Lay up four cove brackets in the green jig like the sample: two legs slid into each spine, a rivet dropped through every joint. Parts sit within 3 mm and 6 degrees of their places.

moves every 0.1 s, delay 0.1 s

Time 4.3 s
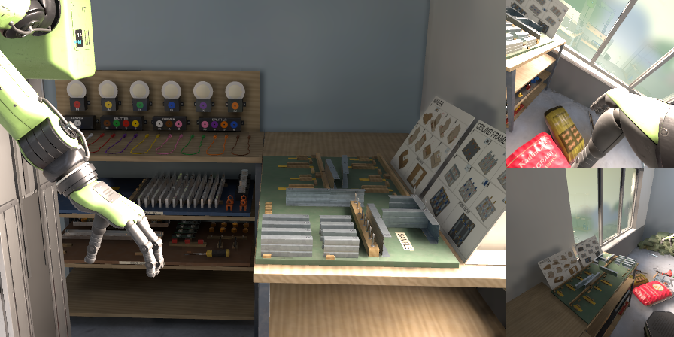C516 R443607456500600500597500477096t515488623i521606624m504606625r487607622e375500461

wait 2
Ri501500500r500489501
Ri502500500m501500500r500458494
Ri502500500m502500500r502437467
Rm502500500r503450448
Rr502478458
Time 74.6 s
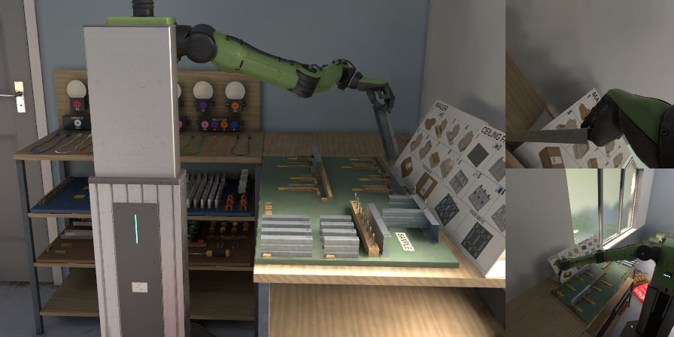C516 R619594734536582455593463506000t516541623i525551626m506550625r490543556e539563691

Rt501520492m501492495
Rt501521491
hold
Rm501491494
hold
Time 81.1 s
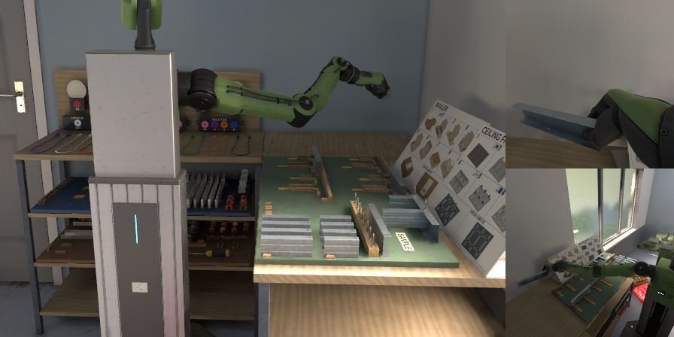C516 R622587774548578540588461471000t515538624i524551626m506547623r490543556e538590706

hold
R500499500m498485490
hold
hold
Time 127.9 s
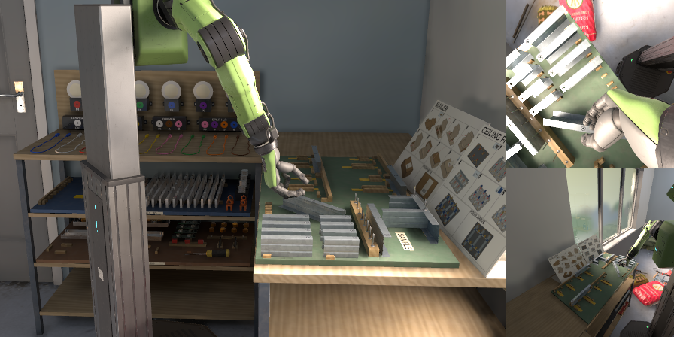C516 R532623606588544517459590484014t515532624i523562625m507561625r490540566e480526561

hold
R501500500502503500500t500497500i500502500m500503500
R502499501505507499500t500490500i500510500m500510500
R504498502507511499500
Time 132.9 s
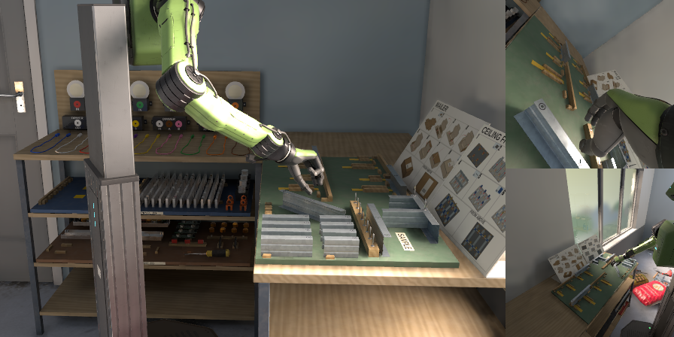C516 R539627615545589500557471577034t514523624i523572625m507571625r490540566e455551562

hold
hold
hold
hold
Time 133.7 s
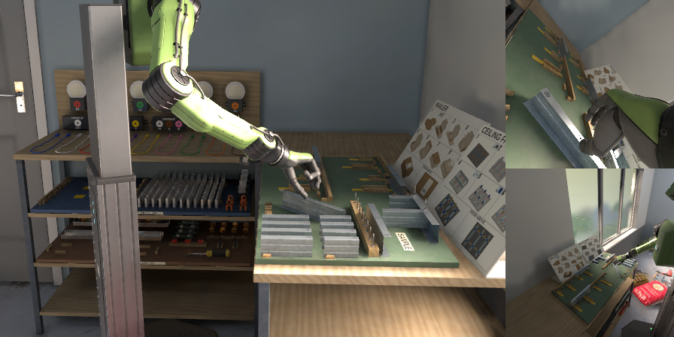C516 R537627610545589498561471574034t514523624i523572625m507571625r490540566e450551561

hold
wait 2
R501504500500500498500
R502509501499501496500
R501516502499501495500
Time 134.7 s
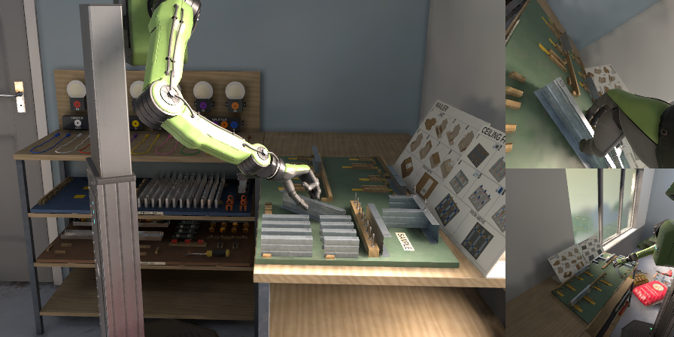C516 R537636610553584494559467574034t514523624i523572625m507571625r490540566e443562569

R500502500
hold
hold
R501500501t501504500i500497500m500496500
R502501502t501505500i500496500
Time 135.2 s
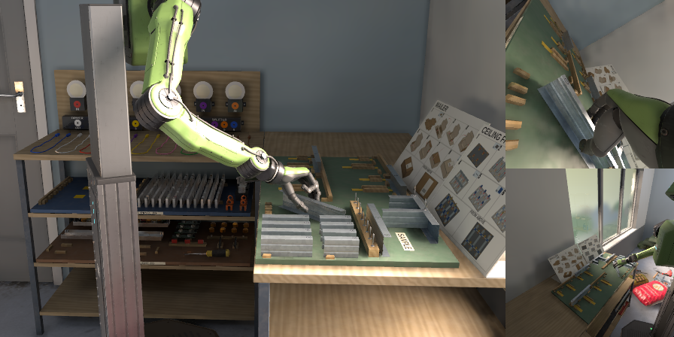C516 R537637610554584494559467574033t514523624i523572625m507571625r490540566e442564570

R502501503500501499500i500496500m500495500
R502501503t500504500i500496500m500495500
R502501502499500499500t500503500i500496500m500495500
R502501502499500499500t500503500i500496500m500495500
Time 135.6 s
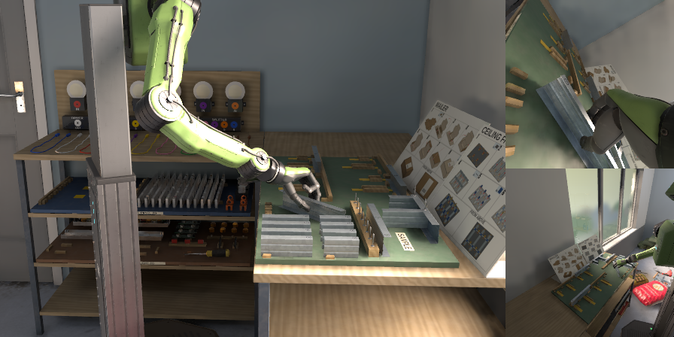C516 R538638611555583493559467574023t515528624i523567625m507565625r490540566e442565572

R502501502499500499500t500503500i500496500m500495500
R502501502t500503500i500496500m500495500
Rt500503500i500496500m500495500
R500500501500500500500t500503500i500496500m500495500
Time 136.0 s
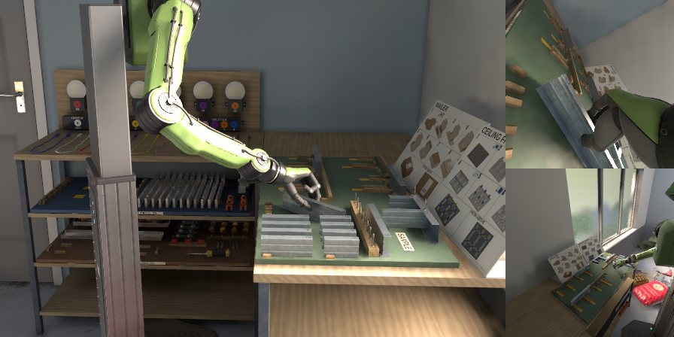C516 R539638612557582492559467574013t515532624i523561625m507558625r490540566e442567573

R500500501t500504500i500496500m500495500
Ri500495500m500495500
Rt499504500i500495500m500496500
Rt499504500i500495500
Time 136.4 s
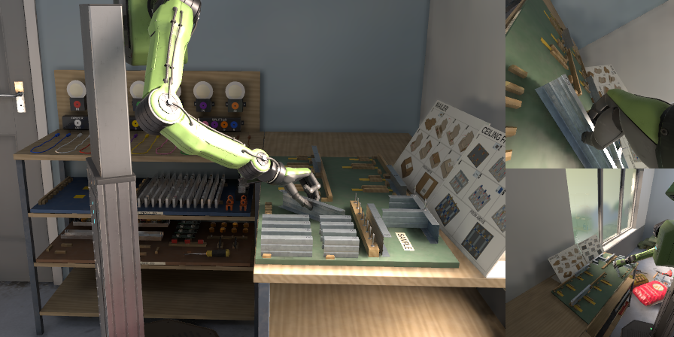C516 R539638612557582492559467574003t516536624i524556625m507552626r490540566e442567573

Rt499500500i500498500
Rt501508497i499497498m499494497r500500499
Rt502518493i498493496m498490494r500500497
Rt503524489i498490495m498488492
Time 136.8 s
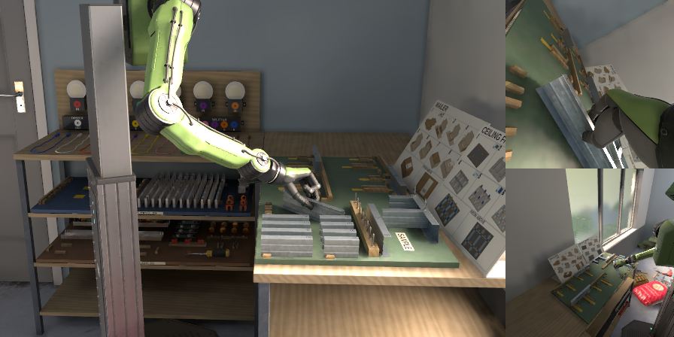C516 R539638612557582492559467574000t515538624i523552625m506551625r490540565e442567573

Rt503522491m499488493r500500497
Rr500500497
hold
Ri497490496m502488493r500500497
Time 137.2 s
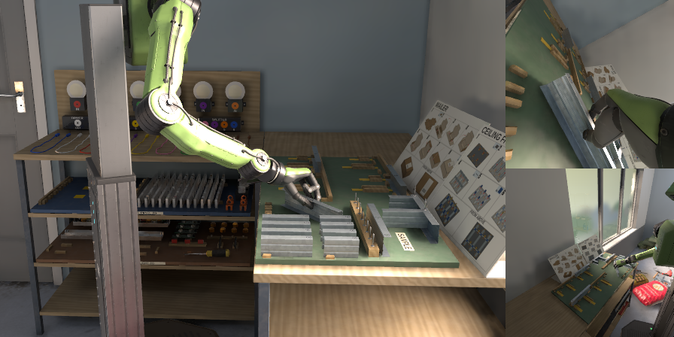C516 R539638612557582492559467574000t515540623i524552624m503550625r490540561e442567573

R500499500
R501495500500500501500t502520491r500501497
R501489501499500502500m497489494
R501483501498500503500
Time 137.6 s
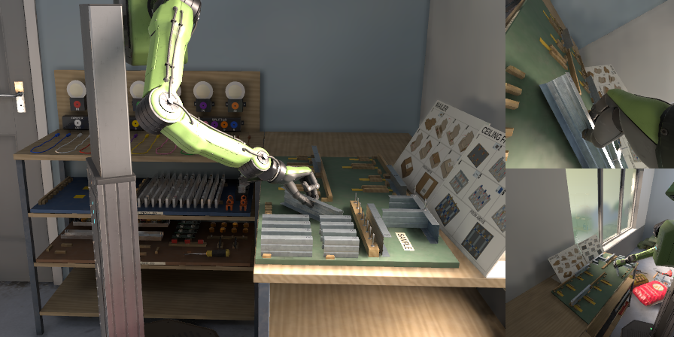C516 R539637612556583492559468574000t517540623i523552625m509550625r490541558e442566573

R501478501497499504500t500520491r500501498
R502471501496500505500
R503466502495500506500
R502471503495500505500
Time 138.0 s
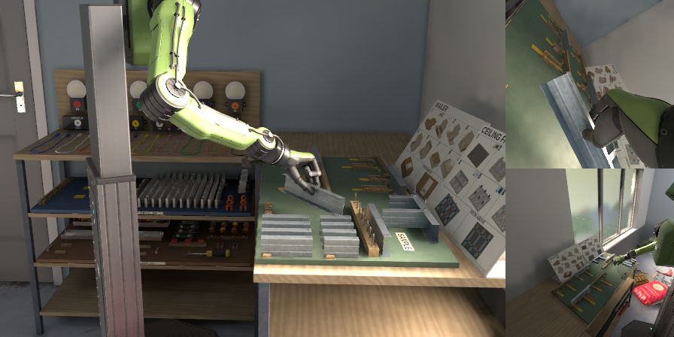C516 R540626612550586488561476576000t517540623i523552625m509551625r490542556e447558565

R501480502497500503500m496488493r500501500
R500490501
hold
R499499500500500500500
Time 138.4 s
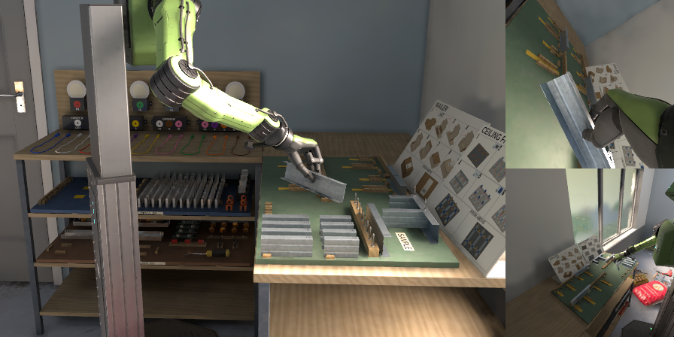C516 R540619613546587484562481577000t517540623i523552625m509551625r490543556e454547559

hold
hold
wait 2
B500500502
B500500508
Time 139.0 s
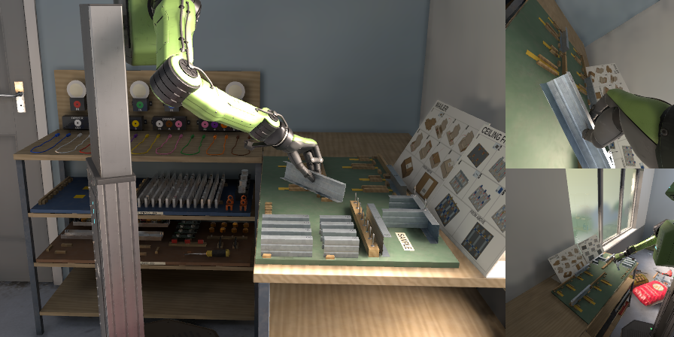C516 R540619613546588484562481577000t517540623i523552625m508551625r490543556e454547559

B500500517
B500500526
Ri498491496m496487492 B500500535
R500500501 B500500543
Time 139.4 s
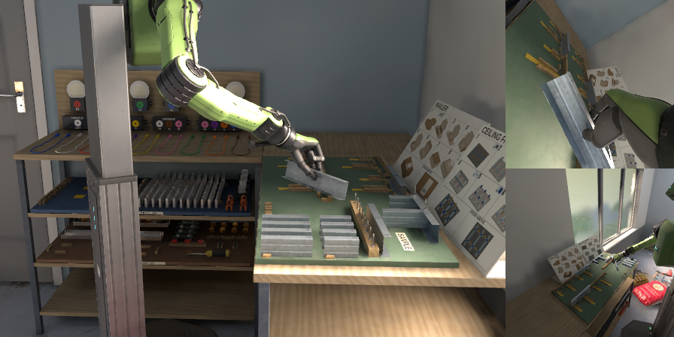C516 R542619618547587487558481579000t517540623i523552625m508551625r490543556e459547561

B500500550
R500499501 B500500557
B500500563
B500500569
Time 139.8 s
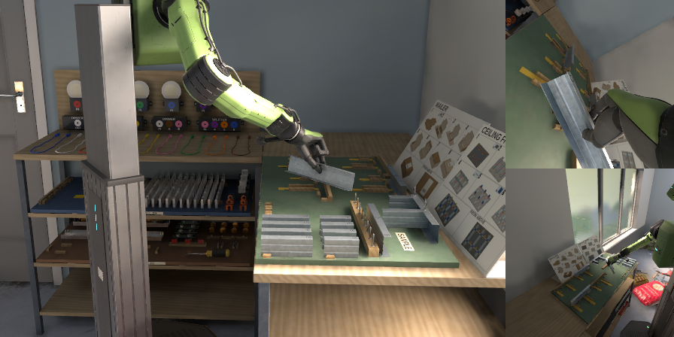C516 R548619637548587493546481587000t517540623i523552625m509551625r490543556e474547568

B500500573
Rt499519492 B500500576
R499500501 B500500580
B500500582
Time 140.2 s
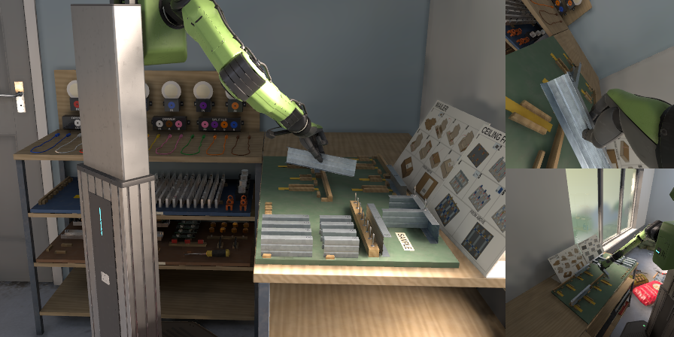C516 R551619667548587504526481595000t517540623i523552625m509551625r490543556e494547583

B500500582
B500500582
B500500582
B500500580
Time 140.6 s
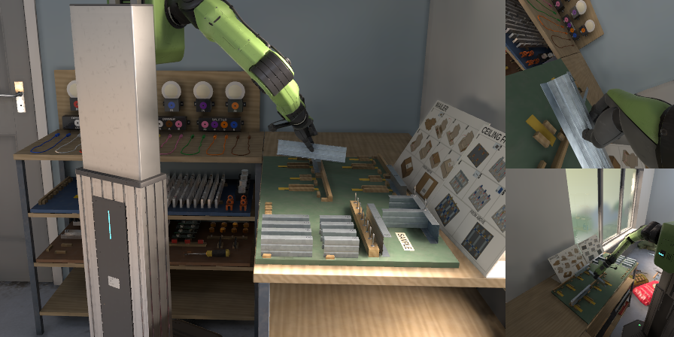C516 R547619700546587516502481598000t517540623i523552625m509550625r490543556e512548605

Rm496486492 B500500577
B500500572
B500500567
B500500562
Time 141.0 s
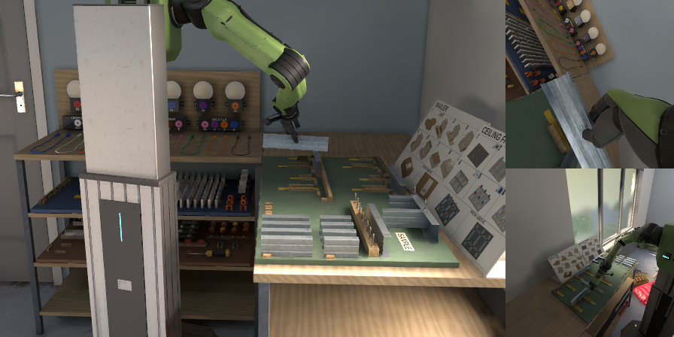C516 R537619726542587525482481597000t516540623i523552625m508550625r490543556e524548628

B500500555
B500500548
B500500541
B500500533
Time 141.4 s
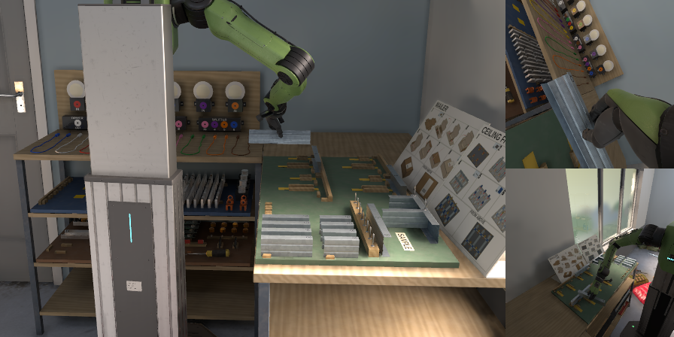C516 R523619749536587533463481591000t516540623i523552625m507550625r490543556e528548647

B500500524
R501500500 B500500515
hold
hold
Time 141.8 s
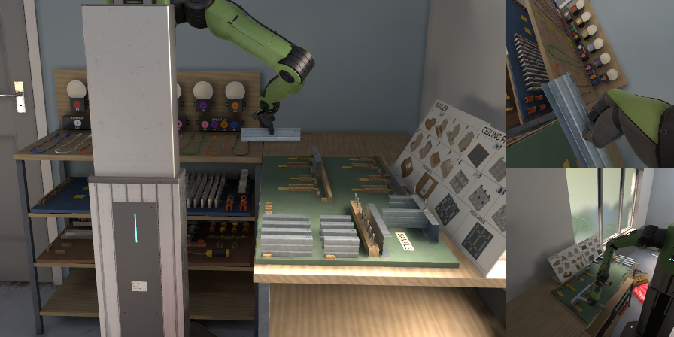C516 R517619757533587535456481588000t516540623i523552625m507550625r490543556e530548656

hold
R510499504500503498500 B500500500
R523498509499507497500
R535497513499512495500
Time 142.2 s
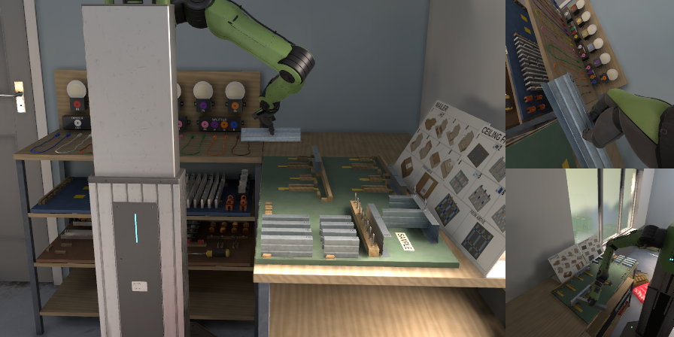C516 R518619758535587535457482589000t516540623i523552625m507550625r490543556e530548657

R542495515499515494500t498519492i499492496
R547492515499516493500
R549489514500517493500
R549487513500518494500
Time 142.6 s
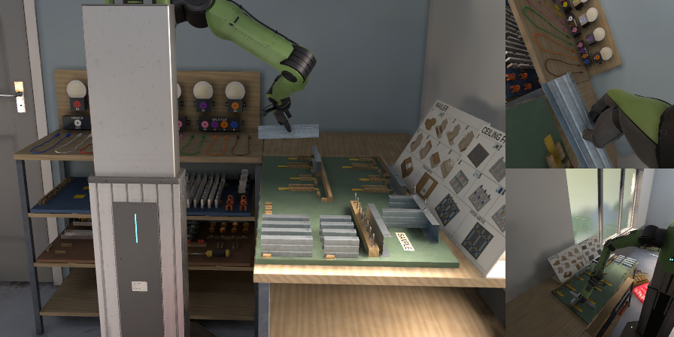C516 R537617763548584524475487596000t516540623i523552624m507550625r490543556e532547663

R548485511501518494500
R548482509501518494500
R547480507501519494500
R545479505502519495500
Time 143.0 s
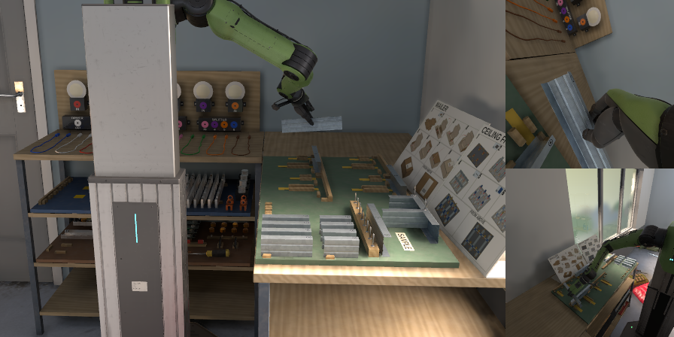C516 R558611766559580510500487599000t516540623i524552624m507550625r490543556e533547669

R543477502502519495500
R542475500503519496500
R540475497503519496500
R538474495503519496500
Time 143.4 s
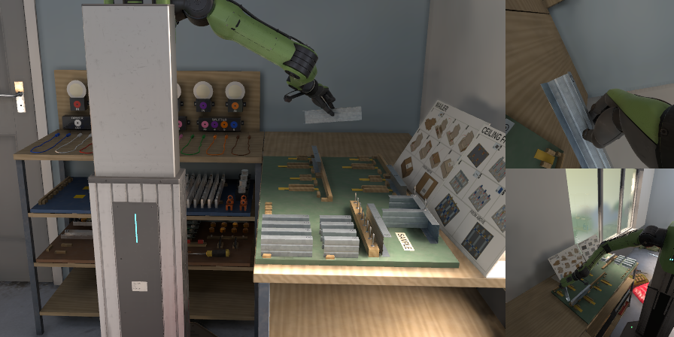C516 R577601766565576495527483595000t516540623i524552624m507550625r490543556e534546675

R536473493504518497500
R533473490504518497500i498493497m498486491
R531473487504519497500
R529474486504519497500
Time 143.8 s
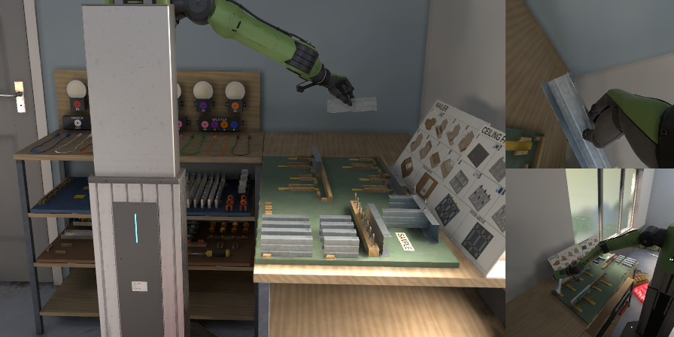C516 R591592763565574482549477584000t516540623i523552624m507550625r490543556e536544680

R527474485504518498500
R525475483505518498500
R523475481505519498500
R520476480505519498500
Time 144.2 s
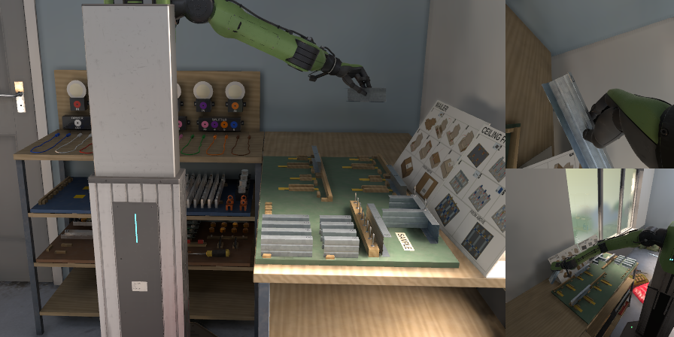C516 R604582757561573469569471566000t515540623i523552624m505550625r490543556e537541685

R518477479505518499500
R516479479505518499500
R513480480505517499500
R509483482504514499500
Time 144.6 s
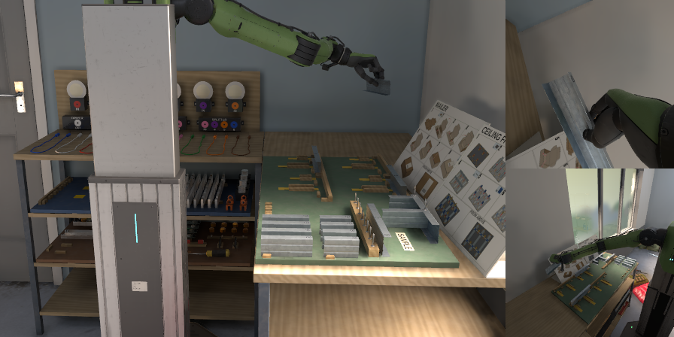C516 R612572748552575459584465542000t515540623i523552624m505550625r490543556e538538689

R506488486503511499500
R503493492
R500497497500502500500
hold
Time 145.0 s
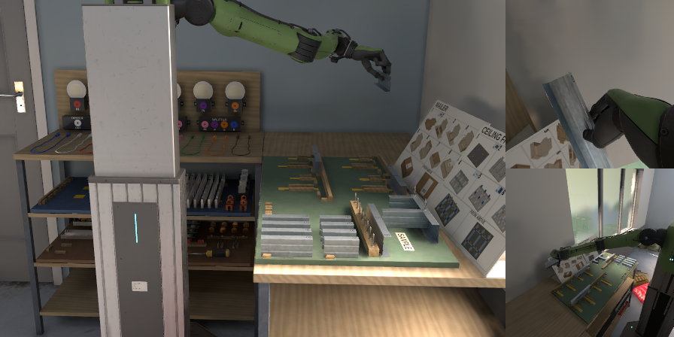C516 R616566741544577454590462523000t515540623i523552624m505550625r490543556e539536690

hold
hold
Rt498518493i499492497
R500501500
R500504500e500504500
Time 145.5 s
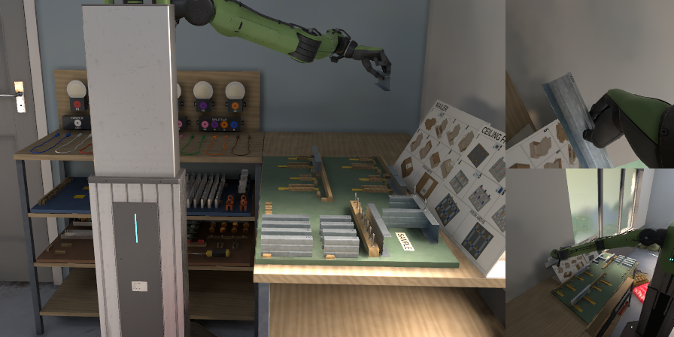C516 R616566740544577454590462522000t515540623i524552624m505550625r490543556e539536690

R499509500e500510500
R499513501e500514500
R500517501e500518500
R500521500e500521500
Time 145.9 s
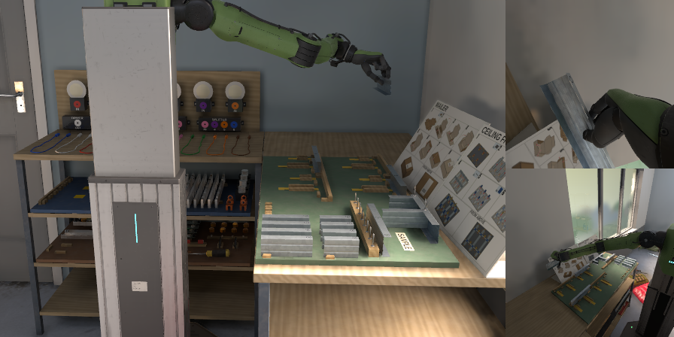C516 R616571740544577454590462522000t515540623i524552624m505550625r490543556e539540690

R500525500e500523500
R500526500e499523500
R499525500e500523500
R499523501e500523500
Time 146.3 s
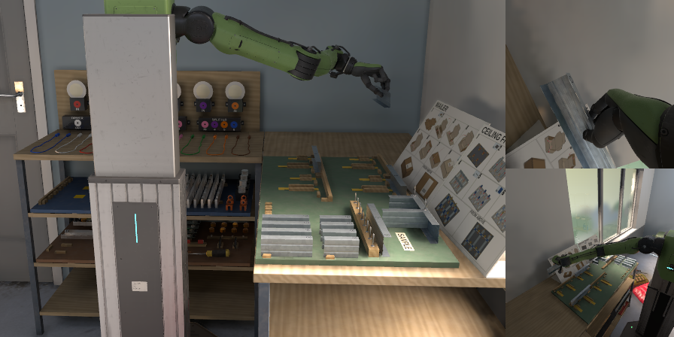C516 R616582740544577454590463523000t515540623i524552624m505550625r490543556e539550690

R499522501e500522500
R500523501e500522500
R500523500e500522500
R500522500e500522500
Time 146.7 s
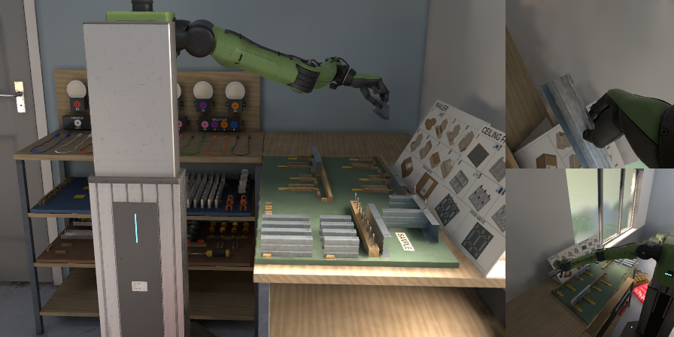C516 R616592740544577454590463523000t515540623i524552624m505550625r490543556e539560690

R500521500e500522500
R500521501e500522500
R499522501e500522500
R499522501e500522500
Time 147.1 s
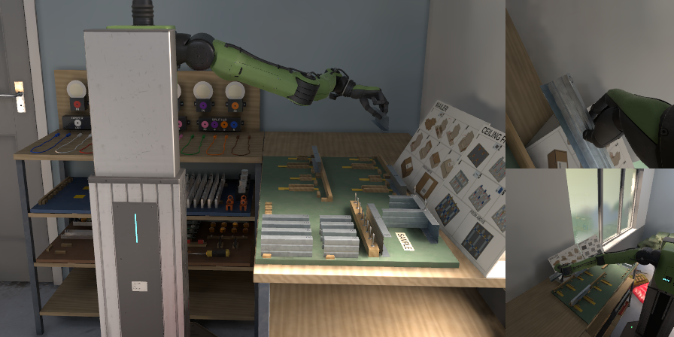C516 R616602740544577454590463523000t515540623i524552624m505550625r490543556e539570690

R500523500e500522500
R500522500e500522500
R500522500e500522500
R499522501e500522500
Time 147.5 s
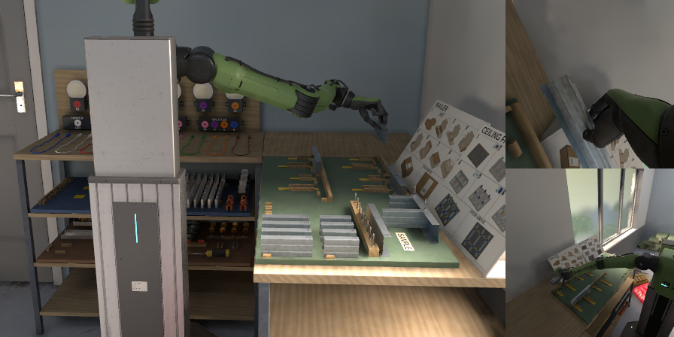C516 R616612740544577454590463523000t515540623i524552624m505550625r490543556e539580690

R499523501e500523500
R500522501e500522500
R500521500e500522500
R500519500e500521500
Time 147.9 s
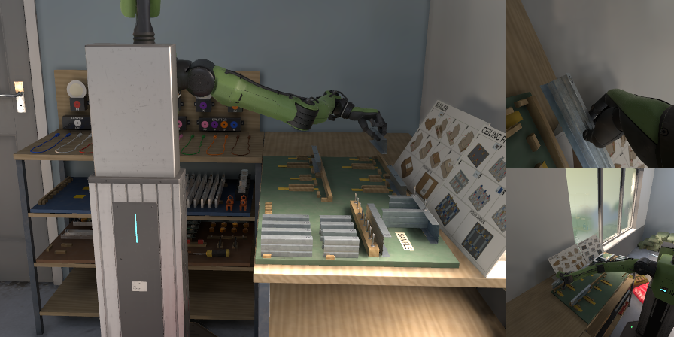C516 R616622740544577454590463523000t515540623i524552624m505550625r490543556e539590690

R500516500t498519492i497491496e501520501
R499511501e500514501
R499506501e500508500
hold
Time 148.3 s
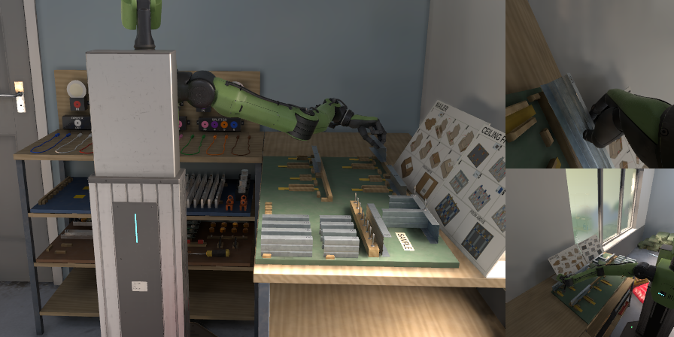C516 R616628741544577454590462522000t515540623i523552624m505550625r490543556e539598690

hold
hold
hold
hold
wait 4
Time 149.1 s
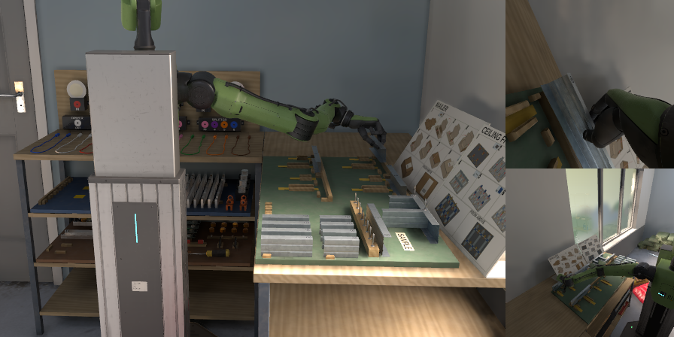C516 R616628741544577454590462522000t514540623i523552624m505550625r490543556e539599690

R499500500
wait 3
R500498502500499500500
R501496504
R500496504501499501500
hold
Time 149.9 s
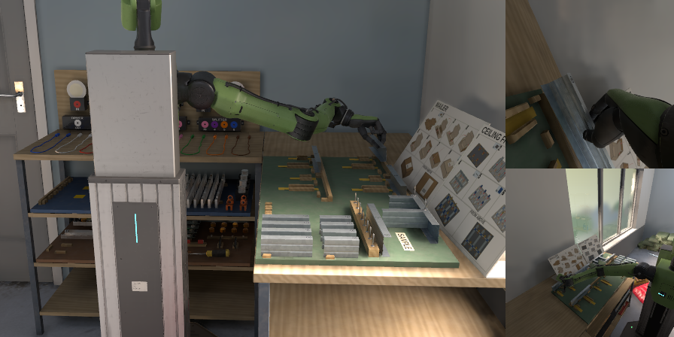C516 R616628741544577454590463523000t514540623i523552624m505550625r490543556e539598691

R500500500500500500500
R500500499
hold
B500500494
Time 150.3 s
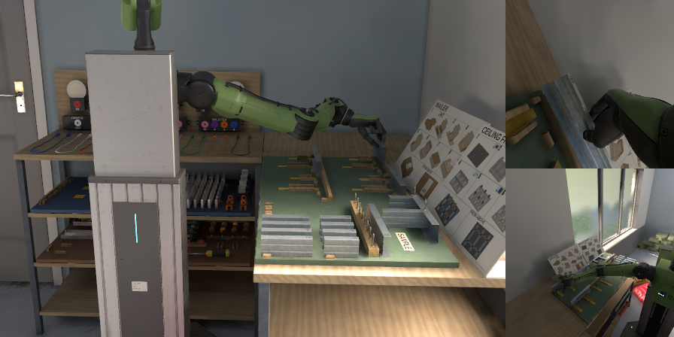C516 R616627742544578455590463523000t514540623i523552624m505550625r490543556e539599691

B500500486
B500500484
hold
hold
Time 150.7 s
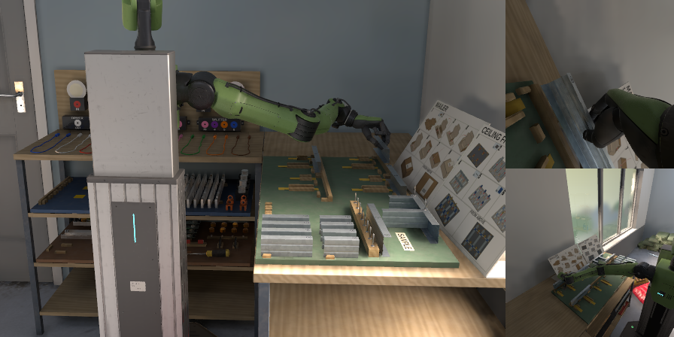C516 R618627735542578453591463520000t514540623i523552624m505550625r490543556e540599687

hold
B500500500
hold
hold
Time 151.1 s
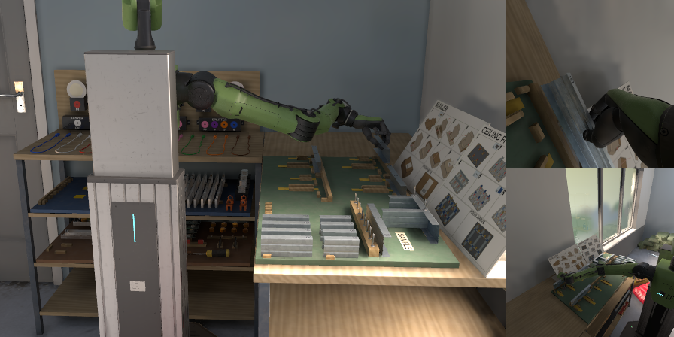C516 R618627735542578453591463520000t514540623i523552624m505550625r490543556e540599687

hold
hold
R498505500
R496512500501500501500
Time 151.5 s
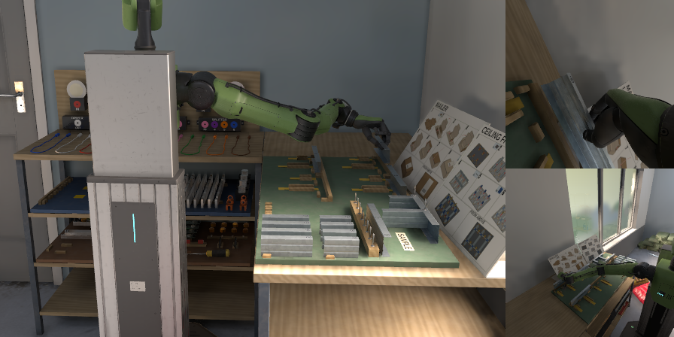C516 R618627735542578453591463520000t514540623i523552624m505550625r490543556e540599687

R497516501
R499515500501499502500
R502512500
R503508500501500502500
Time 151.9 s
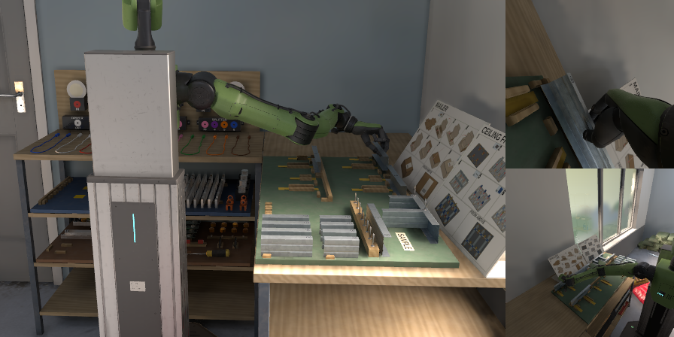C516 R617634735541579454591465520000t514540623i523552624m505550625r490543556e539601687

R503507500501500502500
R501507500
R500507500500499501500
R500506500500500501500
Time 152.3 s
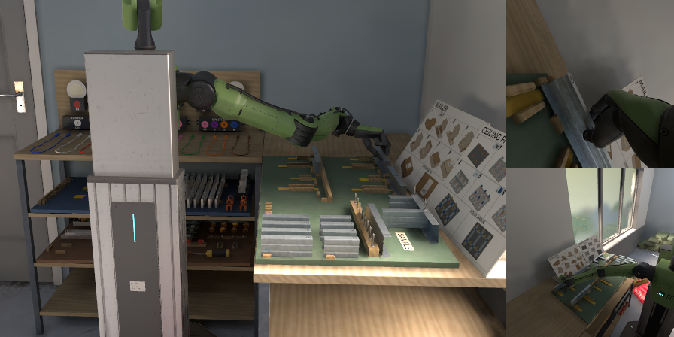C516 R618638735539580455592466520000t514540623i523552624m505550625r490543556e538602688

R500504500500500501500
hold
Rt499518492i498490495
hold
R500501500
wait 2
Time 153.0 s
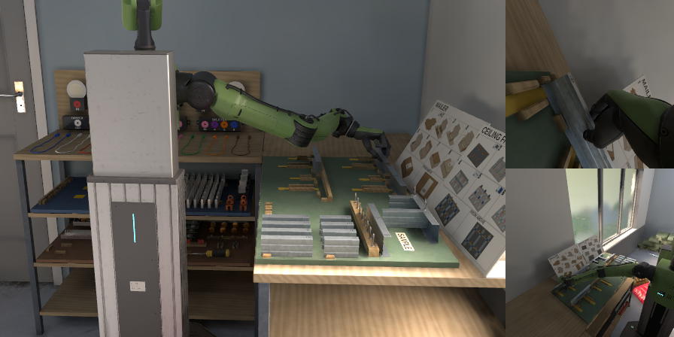C516 R619639735539581455592467521000t515539623i523553625m505551625r490543556e538603688

Rt499509497i499495498m500492496
Rt500500501i500500501m500499500
R500500500t500499500i500502500m500501500
Rt500498500i500502500m500503500
R499500500t500497499i500503499m500503499
Rt500491500i500509500m500512500r500499502
R498499500t500485501i500515501m500517500r500498506
R498499500t500489501m501514500r500497507
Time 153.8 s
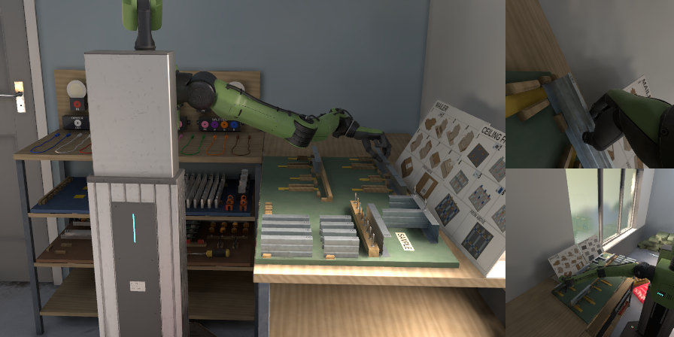C516 R618639735539581455592467521007t515535623i523557624m505556625r490543556e538603688

R497499500499500500500r500498506
Rt500498500i501503500r500500504
R497499500r500500503
R497499500
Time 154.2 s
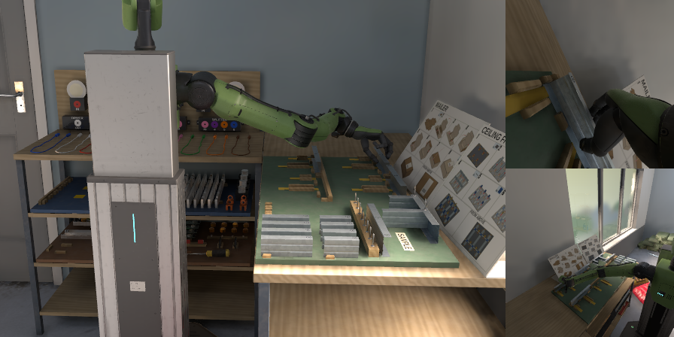C516 R617639735538580454592468521031t515524624i523570625m506570625r490540564e538603688

R498498500m500501500
R498496500500500500500
R499492500499500500500
R499488500498500500500
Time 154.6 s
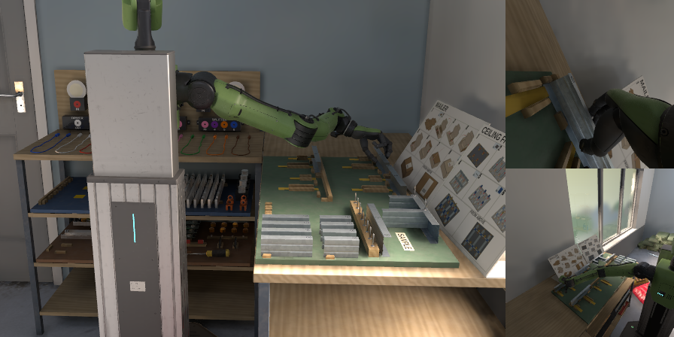C516 R616638735539580454592467521032t515523624i524571625m506571625r490540566e538603687

R500480500498500499500
R500472501497501499500
R499463501496501500500
R499457500496501500500
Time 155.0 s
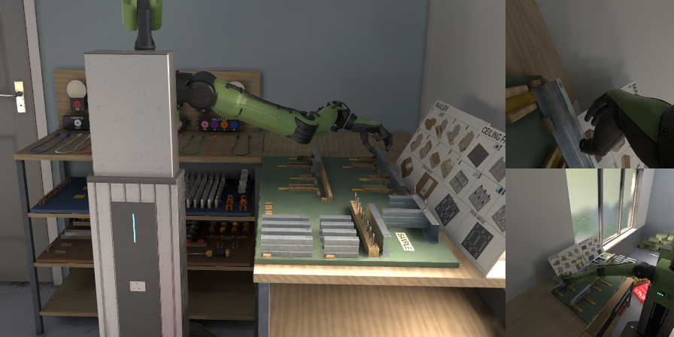C516 R617630735539578451592467521033t515523624i524571625m506571625r490540566e539600688

R500461500
R500473500499500500500
R500486499499500500500
hold
